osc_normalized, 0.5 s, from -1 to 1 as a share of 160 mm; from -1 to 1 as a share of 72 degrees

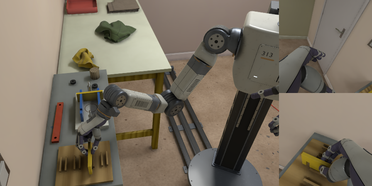R 549 -547 62, 40 20 -90, 58 -81 8, 4, tips 17 40 123, 23 60 124, 5 58 122, -10 40 66, -21 39 60. L 434 -48 358, 36 -75 -56, -91 -42 -3, 96, tips 15 12 123, 21 -106 124, 4 -106 125, -13 -107 122, -28 -104 102. Base. Camera 999 -171 811, -71 -29 -64, -38 92 1

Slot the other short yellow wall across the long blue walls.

[-0.230, -0.120, 0.249, 0.001, -0.005, -0.228, 1.00, 0.000, 0.000, 0.000, 0.000, 0.000, 0.000, 0.000, 0.000, 0.000, 0.000, 0.000, 0.000, 0.000, 0.000, 0.000, 0.000, 0.000, 0.000, 0.000, 0.000, 0.000, -1.00, 0.000, 0.000, 0.000, 0.000, 0.000, 0.000, 0.000, 0.000, 0.000, 0.000, 0.000, 0.000, 0.000, 0.000, 0.000, 0.000, 0.000, 0.000]
